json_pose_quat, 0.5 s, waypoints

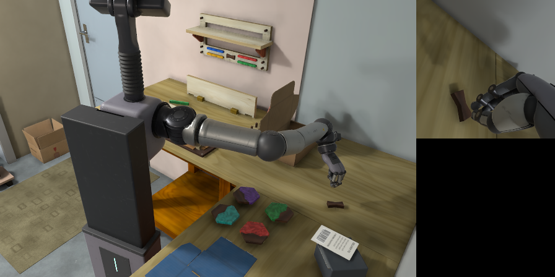R 295 -638 963, -1 1 -100, -67 -74 0, 0, tips 13 35 104, 20 43 105, 5 44 105, -8 34 54. Base. Camera -745 -623 1728, 77 35 -53, 42 -91 1
{"arm": {"position": [0.295, -0.638, 0.963], "rotation": [0.002, -0.934, 0.358, 0.004], "gripper": 0.000, "thumb": [0.013, 0.035, 0.104], "index": [0.020, 0.043, 0.105], "middle": [0.005, 0.044, 0.105], "ring": [-0.008, 0.034, 0.054]}, "base": [0.000, 0.000, 0.000]}

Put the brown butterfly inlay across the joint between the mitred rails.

{"arm": {"position": [0.274, -0.660, 0.946], "rotation": [0.003, -0.839, 0.545, 0.000], "gripper": 0.040, "thumb": [0.013, 0.013, 0.105], "index": [0.020, 0.066, 0.105], "middle": [0.005, 0.066, 0.105], "ring": [-0.008, 0.034, 0.055]}}
